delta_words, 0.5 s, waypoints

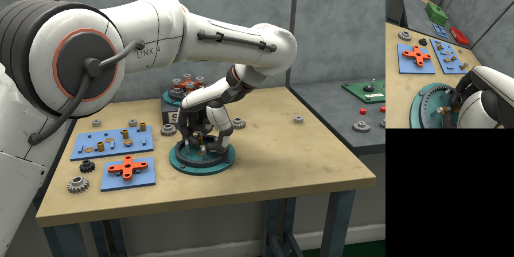R 1 421 683, -4 100 2, -80 -4 59, 9, tips 24 45 155, 25 88 156, 9 62 97, -14 60 85, -31 57 77. Base. Camera 1289, -3 47 88, 100 6 0

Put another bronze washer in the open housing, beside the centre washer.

R left 15 up 34 away 1 tipaway 0 open 1t500500500i499500500m500500507r500498507l501500505
